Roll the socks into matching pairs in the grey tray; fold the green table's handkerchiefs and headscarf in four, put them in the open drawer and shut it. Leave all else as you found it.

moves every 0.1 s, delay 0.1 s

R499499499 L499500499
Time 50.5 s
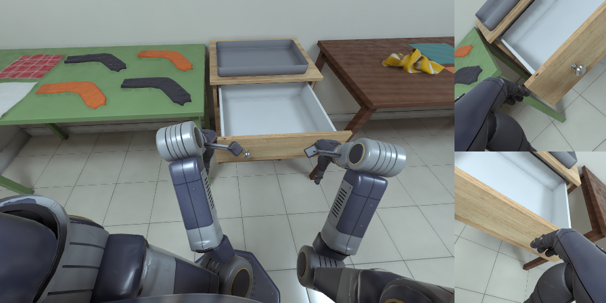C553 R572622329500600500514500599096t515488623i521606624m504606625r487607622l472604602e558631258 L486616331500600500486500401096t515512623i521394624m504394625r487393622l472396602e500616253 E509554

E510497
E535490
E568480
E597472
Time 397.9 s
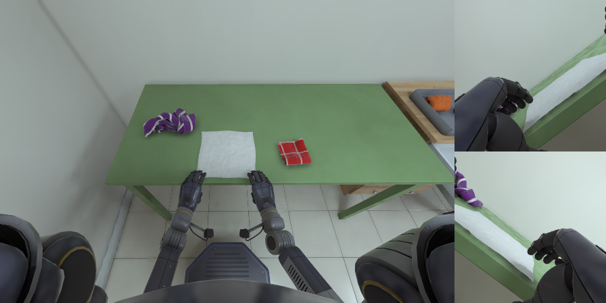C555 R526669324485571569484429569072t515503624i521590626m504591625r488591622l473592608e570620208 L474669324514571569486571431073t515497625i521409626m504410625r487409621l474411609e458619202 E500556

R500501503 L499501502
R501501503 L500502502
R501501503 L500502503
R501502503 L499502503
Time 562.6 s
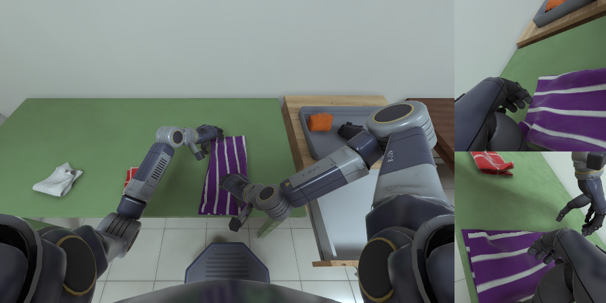C555 R505656307494600507434490574073t515503625i521590625m504591625r487591622l472591608e590570311 L485654362515597517430522432073t515497624i521409626m504410625r488409622l473410609e430627267 E500556

R512498499501506501500 L487500487504489496500
R511498499502506501500 L488500488504490496500
R511499498502506501500 L489500488504491496500
R510500498501505500500 L490500489503492497500
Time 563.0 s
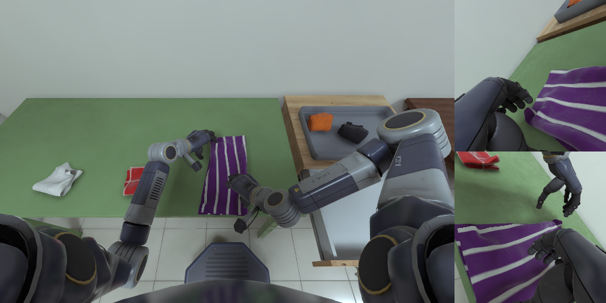C555 R510655308492599510441487580073t515503625i521590625m504591625r487591622l472591608e595572307 L479654357517595527444532423073t515497624i521409626m504410625r488409622l473410609e438632251 E500556

R508500499501504500500 L492500491503493497500
R505500499 L494500493502495498500
R502500499500501500500
hold
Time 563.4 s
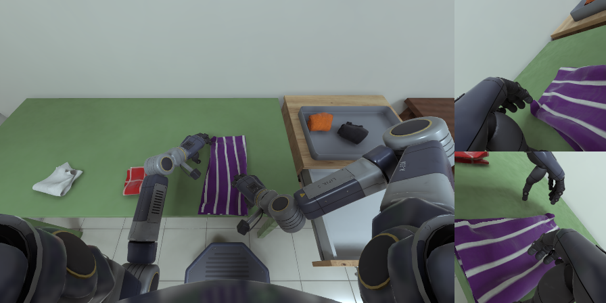C555 R514655307492599512446486583073t515503625i521590625m504591625r487591622l472591608e598574305 L475654354518593533454538419073t515497624i521409626m504410625r488409622l473410609e447633242 E500556

hold
hold
R500499499
hold
R501500500
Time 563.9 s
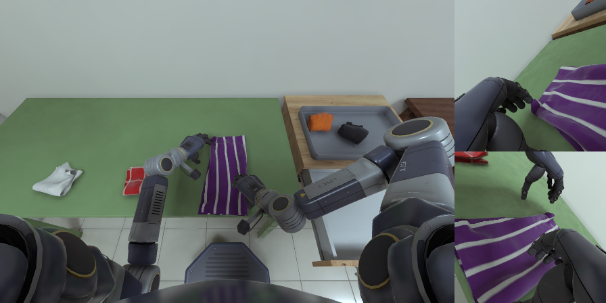C555 R514655307493599512447486583073t515503625i521590625m504591625r487591622l472591608e598574305 L475654353518593533455537419073t515497624i521409626m504410625r488409622l473410609e447633242 E500556

hold
R500500500
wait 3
R500500500
R500500501 B498500500
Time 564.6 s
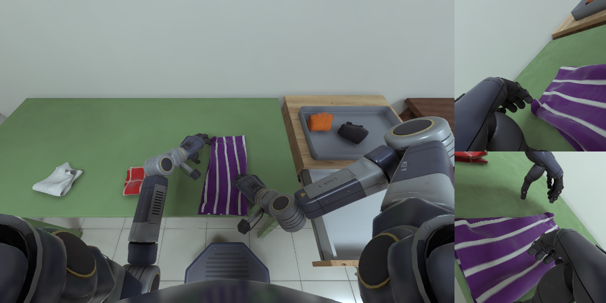C555 R514655308493599512447486583073t515503625i521590625m504591625r487591622l472591608e599573305 L475654353518593533455537419073t515497624i521409626m504410625r488409622l473410609e447633242 E500556

R500499503 B496500500
R499499503 B495500500
R499499504 B494500500
R500500506e498495502 B493500500
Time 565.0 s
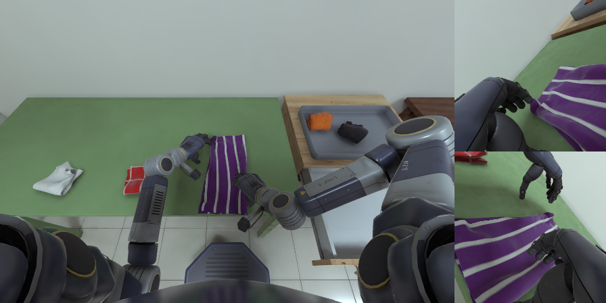C555 R514655309493599512447486583073t515503625i521590625m504591625r487591622l472591608e599573305 L475654353518593533455537419073t515497624i521409626m504410625r488409622l473410609e447633241 E500556

R500500508e499493503 B492501500
R500499509e499493502 B491501500
R500499510e500494501 B490500499
R500500510e501494501 B488500499
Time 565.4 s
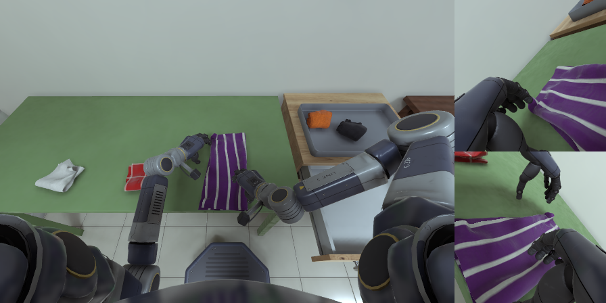C555 R514655313493599512447486583073t515503625i521590625m504591625r487591622l472591608e598570305 L475654353518593533455537419073t515497624i521409626m504410625r488409622l473410609e447633241 E500556

R500499511e498494502 B487500500
R500499512e499493502 B487500500
R500500513e499493502 B487501500
R500500514e499493502 B486501499
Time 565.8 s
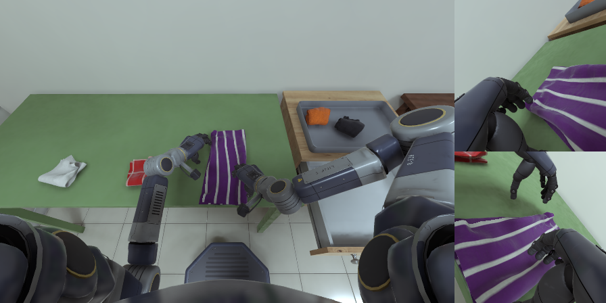C555 R514655319493599512447486583073t515503625i521590625m504591625r487591622l472591608e598567306 L475654353518593533455537419073t515497624i521409626m504410625r488409622l473410609e447633242 E500556

R499499514e498494502 B485501499
R500499514e498494502 B484500500
R501499514e498493502 B484500500
R501499515e497492503 B484500500
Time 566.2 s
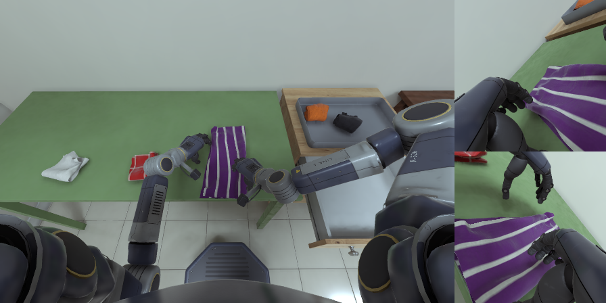C555 R514655325493599511447486583073t515503625i521590625m504591625r487591622l472591608e597564307 L475654353518593533455537419073t515497624i521409626m504410625r488409622l473410609e447633241 E500556

R500500516e497494503 B484501499
R499500517e497494503 B483501499
R499499516e496494503 B483501500
R500499514e498495502 B484500500
